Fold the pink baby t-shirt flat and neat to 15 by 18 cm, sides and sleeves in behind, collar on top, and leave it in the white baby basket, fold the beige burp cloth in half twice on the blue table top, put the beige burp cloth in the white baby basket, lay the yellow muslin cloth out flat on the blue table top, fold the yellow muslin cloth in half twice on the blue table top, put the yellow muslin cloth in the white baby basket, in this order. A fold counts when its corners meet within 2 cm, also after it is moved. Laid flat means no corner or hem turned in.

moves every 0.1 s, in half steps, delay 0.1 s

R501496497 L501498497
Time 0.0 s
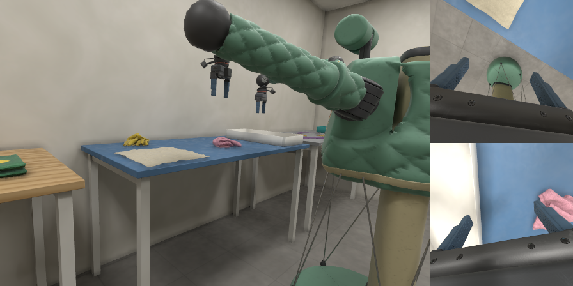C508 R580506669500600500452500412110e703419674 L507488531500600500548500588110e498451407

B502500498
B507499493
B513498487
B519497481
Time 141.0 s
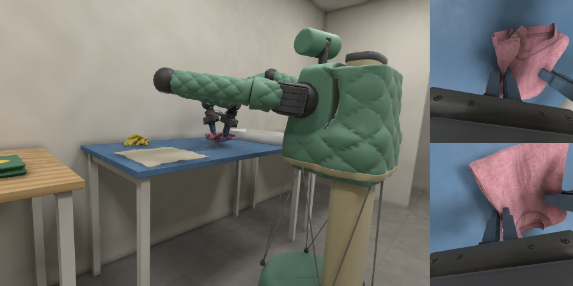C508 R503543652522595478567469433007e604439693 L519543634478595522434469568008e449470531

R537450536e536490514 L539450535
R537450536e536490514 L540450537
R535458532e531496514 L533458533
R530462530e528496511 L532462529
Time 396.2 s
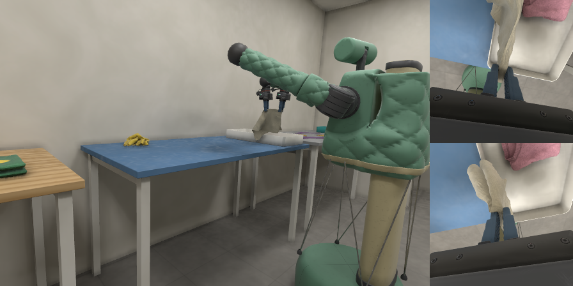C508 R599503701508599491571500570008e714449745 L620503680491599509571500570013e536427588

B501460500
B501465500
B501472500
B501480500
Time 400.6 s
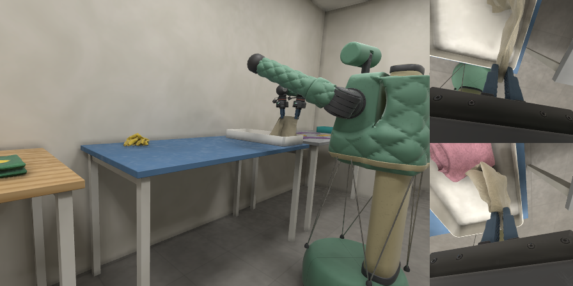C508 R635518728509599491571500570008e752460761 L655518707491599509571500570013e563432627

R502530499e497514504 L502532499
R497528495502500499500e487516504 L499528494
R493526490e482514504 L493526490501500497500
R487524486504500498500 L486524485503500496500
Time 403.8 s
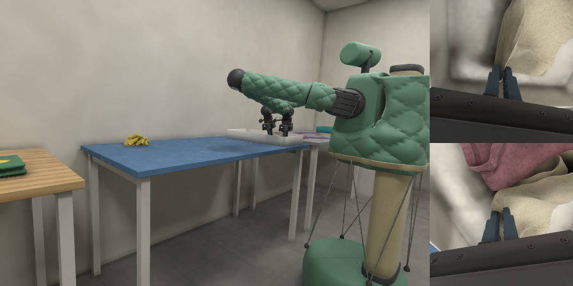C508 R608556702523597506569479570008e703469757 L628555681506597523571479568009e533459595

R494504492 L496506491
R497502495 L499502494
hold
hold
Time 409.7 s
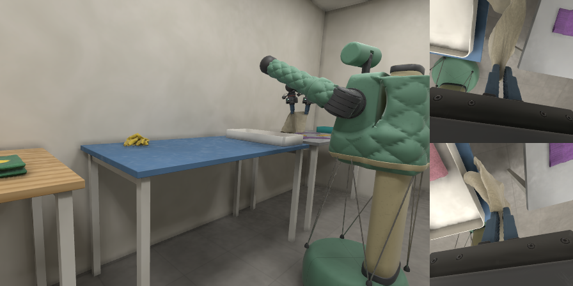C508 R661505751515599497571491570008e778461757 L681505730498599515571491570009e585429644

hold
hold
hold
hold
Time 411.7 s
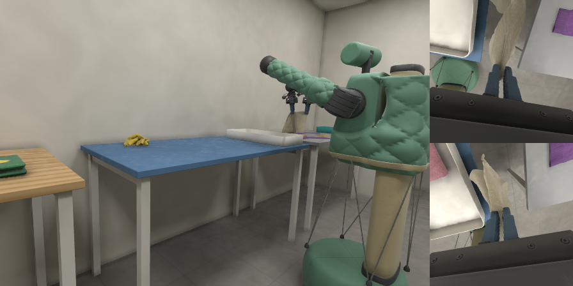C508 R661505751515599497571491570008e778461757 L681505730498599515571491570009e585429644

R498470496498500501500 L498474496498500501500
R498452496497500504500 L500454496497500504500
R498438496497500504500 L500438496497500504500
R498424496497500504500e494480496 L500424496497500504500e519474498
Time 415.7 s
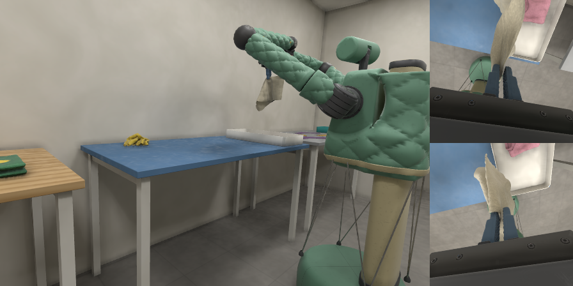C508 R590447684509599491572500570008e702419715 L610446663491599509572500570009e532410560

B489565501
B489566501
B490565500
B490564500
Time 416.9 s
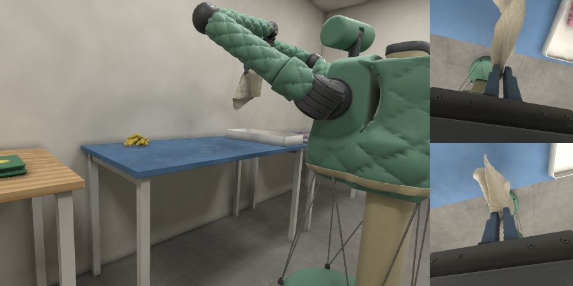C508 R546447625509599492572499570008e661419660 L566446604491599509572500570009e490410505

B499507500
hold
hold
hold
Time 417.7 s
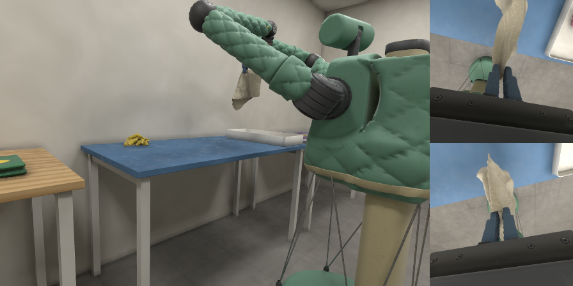C508 R545446624509599492572499570008e659419658 L565446603491599509572500570009e489410504

hold
R501498497 L501498497
hold
hold
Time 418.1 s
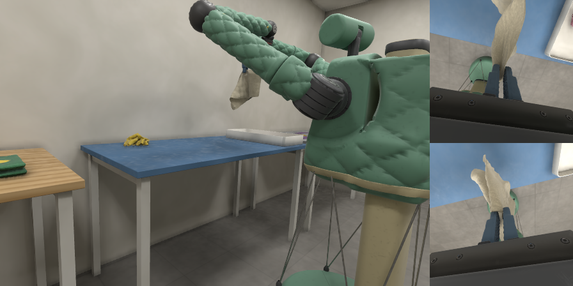C508 R545447624509599491572500570008e659419658 L565447603491599509572500570009e489410504

hold
hold
hold
hold
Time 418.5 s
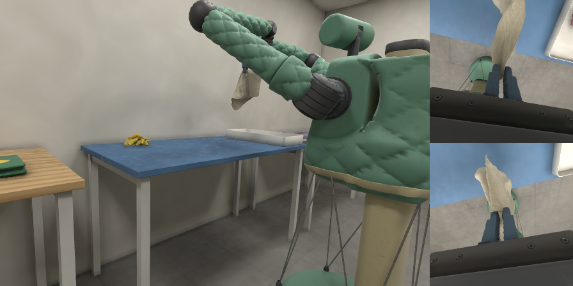C508 R545447624509599491572499570008e660419658 L565447603491599509572500570009e489410504

hold
hold
hold
hold
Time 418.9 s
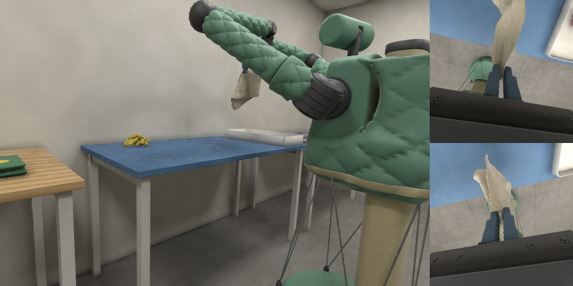C508 R545447624509599491572500570008e660419658 L565447603491599509572500570009e489410504

hold
hold
hold
hold
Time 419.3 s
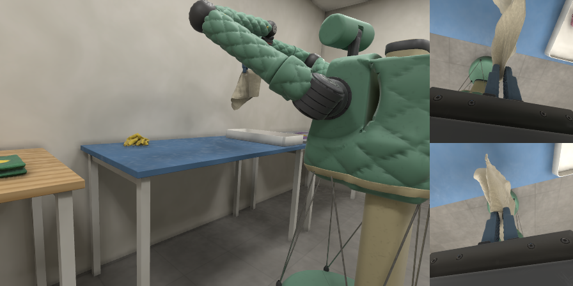C508 R545447624509599491572500570008e660419658 L565447603491599509572500570009e489410504

hold
R488496499 L488496497
R472494502 L473494499
R452494505 L453494504
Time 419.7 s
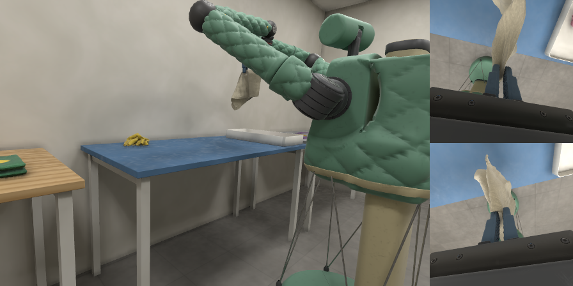C508 R544446624509599491572500570008e657419658 L563446603491599509572500570009e488411503

R435492507e433502485 L436494506
R425492509e426498480 L426492507
R423490510e419502479 L422490508
R427490510e422508480 L426488508
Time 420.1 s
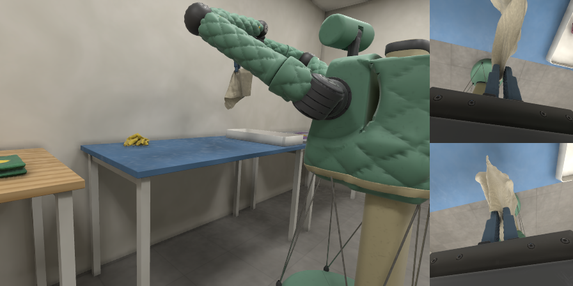C508 R529445626509599491572499570008e643418654 L549445606492599509572500570009e483416499

R434492509501500502500e426510480 L435490509
R452494507e441510484 L452492505
R469494506501500502510e456508488 L470494503
R487492504 L487496502
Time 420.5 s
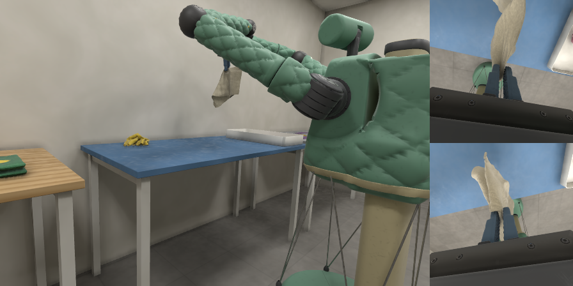C508 R515444629509599491572500570008e633418650 L535444608492599509572499570009e480418496

R500490500501500502522
R504488500
R504484498500500500510 L504496498
R501474497
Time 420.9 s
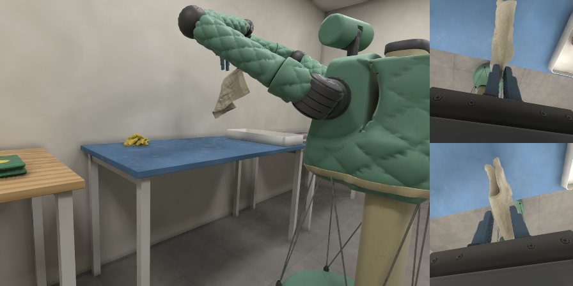C508 R515442629508599491572500570039e632418649 L535444608491599509572500570009e480418496

R499464498
R495452504e478482477
R492448511e478462464 L504496498500500500495
R495464504e480474472
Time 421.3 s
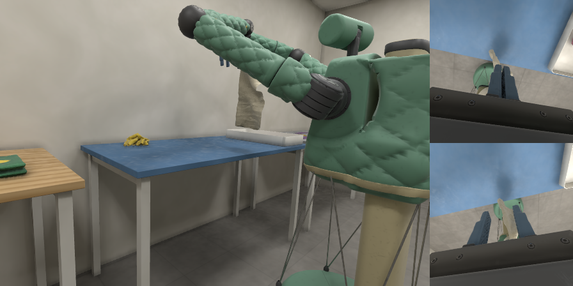C508 R513433631509599491572500570040e631411644 L534444608492599509572500570000e480418496

R500486500
hold
hold
hold
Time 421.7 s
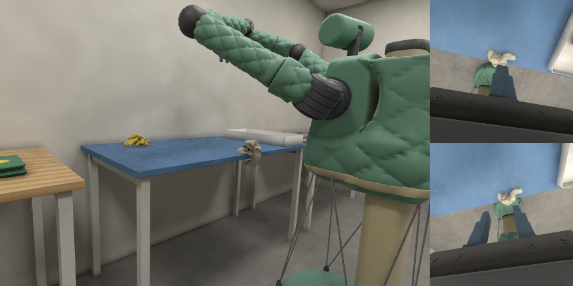C508 R513432631509599491572500570040e630410643 L535444608492599509572500570000e480418496

hold
hold
R511498508498502501500
R521500521496506502500
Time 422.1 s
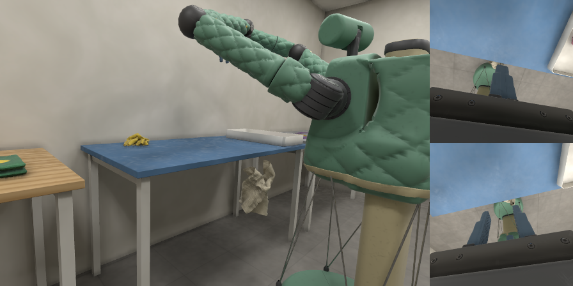C508 R513432631509599491572500570040e631410644 L535444608492599509572500570000e480418496

R534504539493510503500e521522525 L503496501499500498500
R545504552491514504500e535524532 L503494501497500499500
R555504565489520505500e545530538 L504494500497500499500
R559506567487522506500e550534540 L504494500
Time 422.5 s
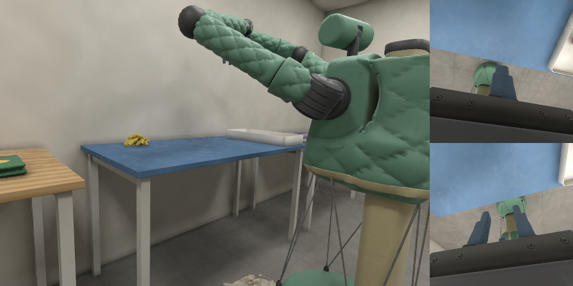C508 R520433641505599485578505563040e642414650 L534444608492599508572500570000e480418496

R559510567487524504500e549536539 L501494497499500498500
R554510563485524505500e546536536 L501492497498500496500
R542510546485524505500e538534528 L500494496498496496500
R532510536487524504500e529532524 L497496495499492498500
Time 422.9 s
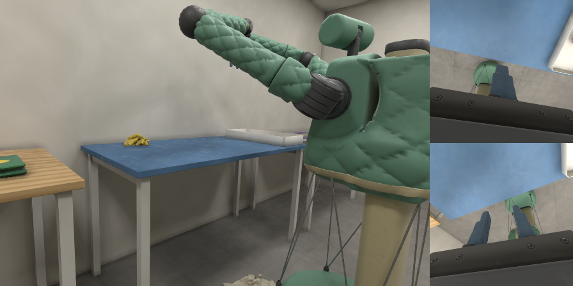C508 R532435655497596474587515547040e656420658 L535443608494600507571499570000e480419496

R525510519488524503500e523528520 L495496494499488498500
R518512505488524503500e522526518 L492496493500482496500
R517518499487526504500e526526518 L490496489502474495500
R520522495485528505500 L488496488504470494500
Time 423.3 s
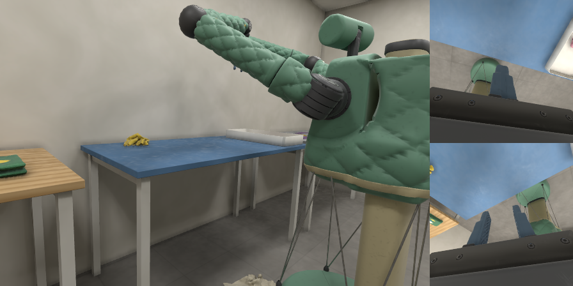C508 R537439660489593466594521528040e665424662 L533443608496600506563498578000e480418495

R523526491484530503500 L486496489503466492500
R523526489484530503500 L487496491501466493500
R523526489484528503500e538528515 L487496491501466493500
R523526487483528501500 L486496489501464493500
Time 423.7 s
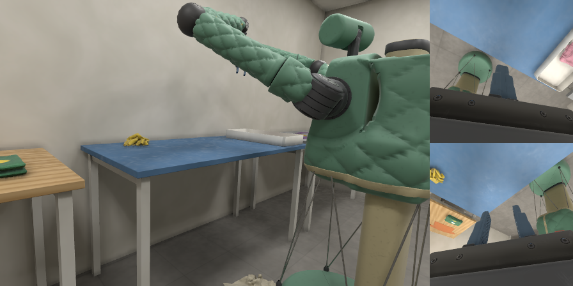C508 R542445658477588459597526503040e678430665 L531442606500600507541494591000e479418491

R522526485485526501500 L485496487502464495500e497500488
R523528483485526501500 L483496488502464495500e497500488
R523526483483526501500 L486496489501464493500e498500490
R524526484483524501503 L487498491501464493500
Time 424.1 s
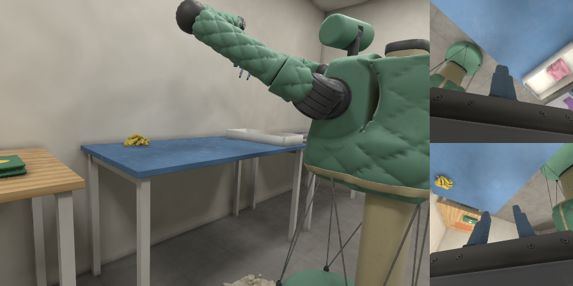C508 R548453655466582453594525477040e689435667 L527442604503600508510492599000e479416486

R524526484483522501500 L487496491501466493500
R523528483482522500500 L484496490501466493500
R522528481482522500500e536528505 L483496488501464493500
R520526482482522500500e535524503 L486496489499466494500
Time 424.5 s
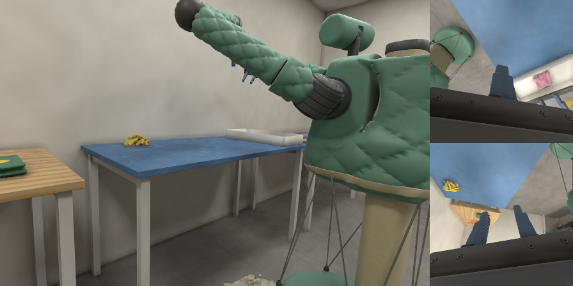C508 R552459653459576449589522460043e700441668 L524442603506599510486491599000e478416481

R522526481480522501500e535528503 L488496488498466492500
R524526480479520499500 L487498491498464492500
R525528482479520499500 L484498490498464492500
R523528483481518498500 L486496489499466494500e500498491
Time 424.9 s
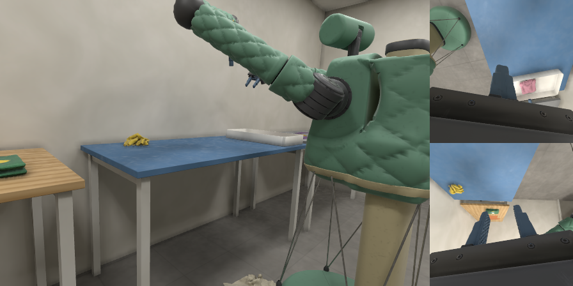C508 R557465649451568446581514444043e711447668 L521442601509599510460494591000e478415478

R520526482481516498500 L486496489499466494500e500498491
R519524480481516498500 L486496489499468494500e499500494
R518520482484514499500 L489498490499472494500e499502498
R515516486487512500500 L492498493499478494500e498502501
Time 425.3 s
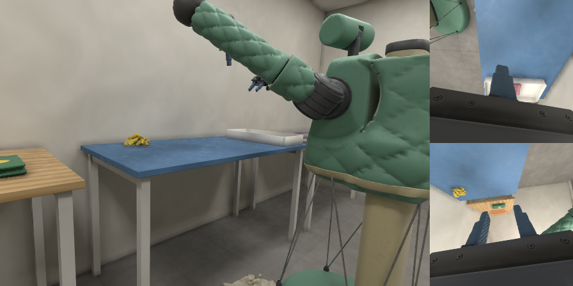C508 R562471646444561444573504432043e718453667 L518442600511599512438497579000e478414474

R510510489491508500500 L493498494500484496500
R506504493496504500500 L496496495499490498500
R502502495
hold
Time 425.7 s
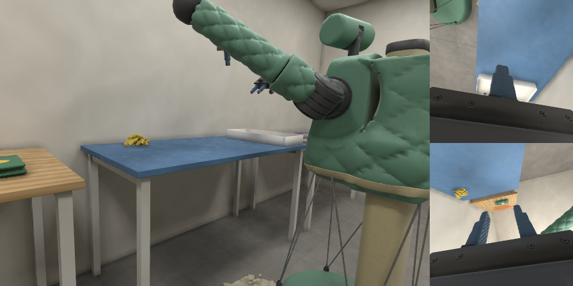C508 R564474644441558443569500428043e722455667 L517442599512598512430500571000e478413473

hold
hold
B494499500
B483498500
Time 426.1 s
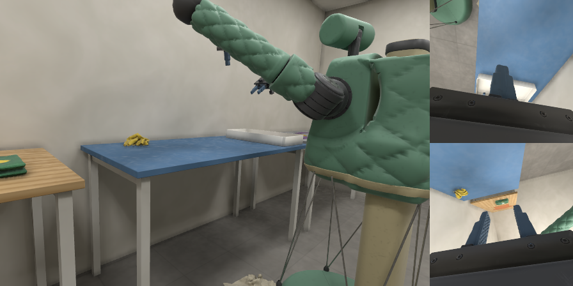C508 R564474644441558443570500428043e722455666 L517442599513598512430500572000e479413472

R506494493500500500500 B471497500
B460496500
B451495501
B443494501
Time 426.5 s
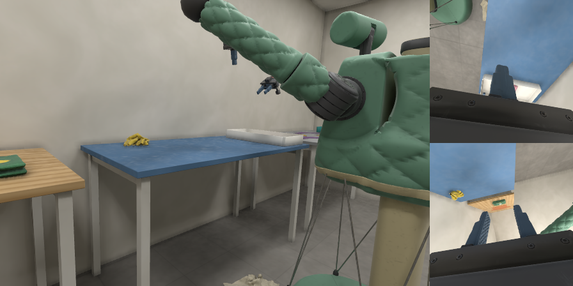C508 R577474633441557443570500428043e736455655 L531441587512599512430500571000e492413460

B440494500
B436494500
B438494501
B442494500
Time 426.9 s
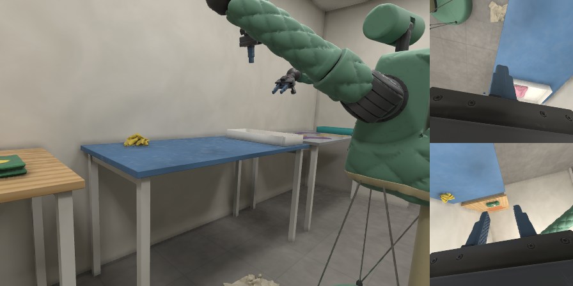C508 R598474615441557443570500428043e756455638 L552441569512599512430500571000e513413443

B446494500
B453495500
B462496500
B475497500
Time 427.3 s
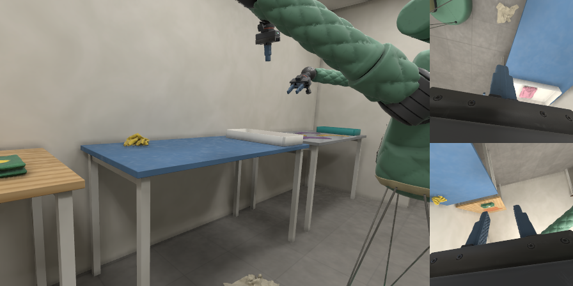C508 R614474601441557443570500428043e771455625 L568441556512599512430500571000e528414430

B486499500
hold
hold
hold
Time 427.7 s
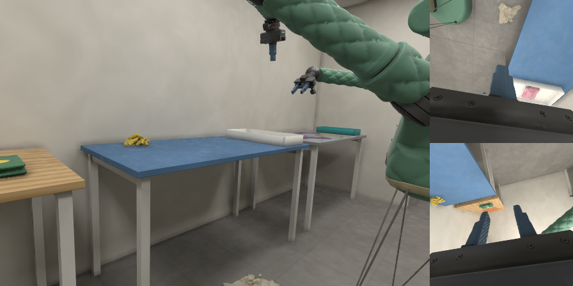C508 R615475600442558443570499428043e773455622 L569442555513598512430500571000e531414428

hold
hold
hold
hold
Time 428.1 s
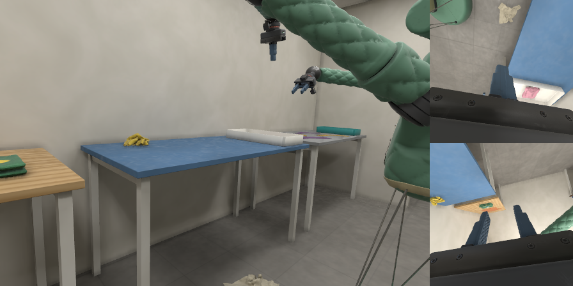C508 R617474599441557443570500428043e774455622 L570441554512599512430500571000e531413427

hold
hold
hold
R502498495 L502498495
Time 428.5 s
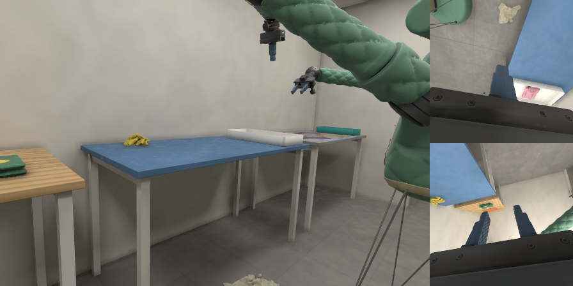C508 R616474600442558443570500428043e774455622 L569442554512598512430500571000e531413427

R502504495e489508505 L502504495e497512512
R501512497e488518503 L500514496e498522514
R499520498e488526503 L499522498e500532513
R499528498e488534503 L499528498e500538513
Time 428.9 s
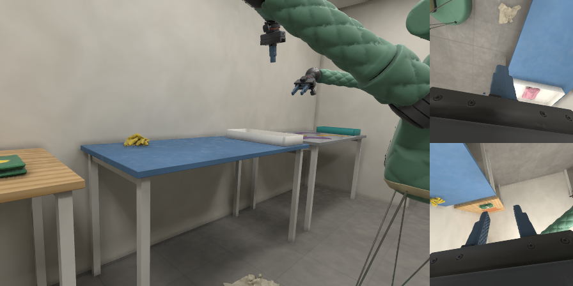C508 R616478599441558443570500428043e774458622 L570445554512598512430500571000e531417427

R498534496e489540505 L500534496e499542512
R500542496e489546505 L500542496e497548512
R500548496e489548505 L500548496e495552513
R501548497e489548505 L500550496e495552513
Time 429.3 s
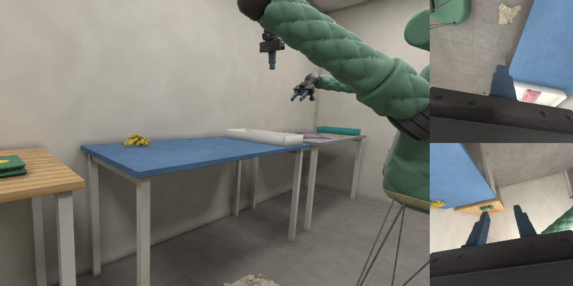C508 R616487599441558443570500428043e774468622 L570455554512599512430500571000e531426427

R501544497e489546505 L501544497e497548512
R501536497e489542505 L501538497e500544513
R501534497e488540503 L500536496e499544512
R500538496e488542503 L500540496e497548512
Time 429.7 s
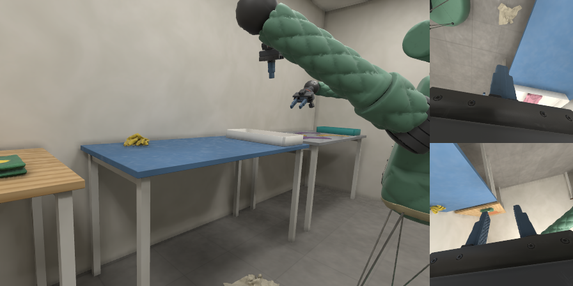C508 R616498599441558443570500428043e774477622 L570466554512598512430500571000e531435427

R498536496e488542503 L500538496e498546514
R499534498e488540503 L499534498e500544513
R501538497e490544502 L501536497e500546513
R501540497e491546504 L501540497e499548512
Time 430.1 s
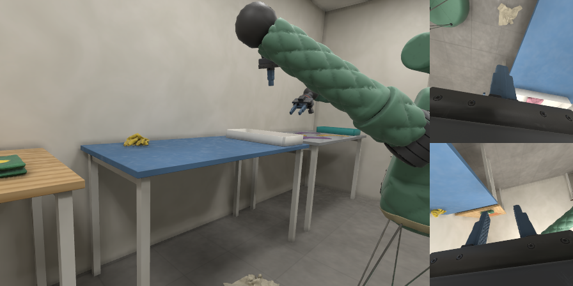C508 R616507599441558443570500428043e774486622 L570475554512598512430500571000e531444427

R500542496e489546505 L500542496e496550511
R498536496e489542505 L498538496e496546511
R501534497e491540504 L500536496e499542512
R501534497e490540502 L501536497e499544512
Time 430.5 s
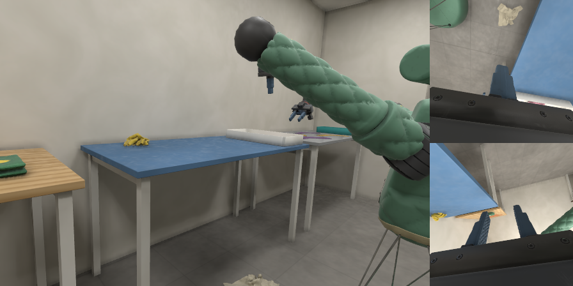C508 R616516599442558443570500428043e774495623 L570484554512598512430500571000e531454427

R501536497e490542502 L501536497e499546512
R501542497e491544504 L500540496e497550512
R499538498e491542504 L498538496e499546512
R498536496e489542505 L499538498e499546512
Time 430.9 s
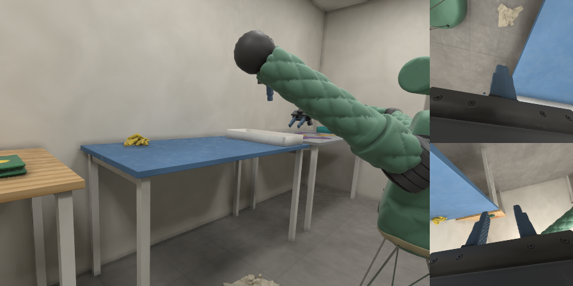C508 R616524599441557443570500428043e774504622 L569492554512599512430500571000e531463427

R500536496e491544504 L501538497e499546512
R501536497e491542504 L501536497e499544512
R501540497e491542504 L500538496e498546510
R501536497e491542504 L500536496e498546510
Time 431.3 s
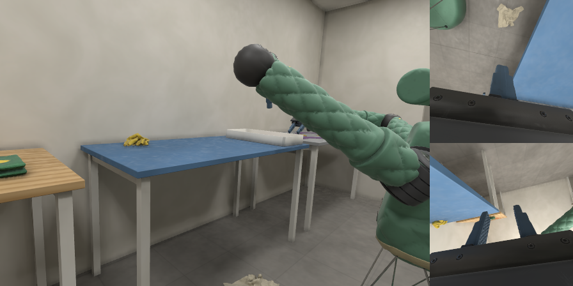C508 R616535599442558443570500428043e774513622 L570502554512599512430500571000e531472427

R498536496e491542504 L501538497e499546512
R499538498e491542504 L501540497e499546512
R501538497e491542504 L499538498e499546512
R501536497e493542503 L499536498e498546510
